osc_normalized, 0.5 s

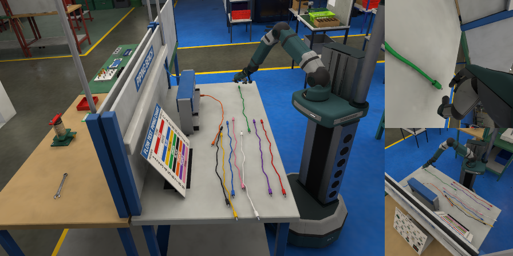R 148 -656 31, -39 -39 -84, 71 -71 0, 15, tips 18 25 106, 17 68 108, 6 43 74. Base. Camera 1118 1064 964, -25 -79 -55, -93 36 -9

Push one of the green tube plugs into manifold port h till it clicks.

[0.077, 0.054, -0.097, 0.013, -0.002, 0.024, 0.81, -0.004, 0.020, -0.006, 0.005, -0.020, -0.007, 0.000, 0.004, 0.005, 0.000, 0.000, 0.000]
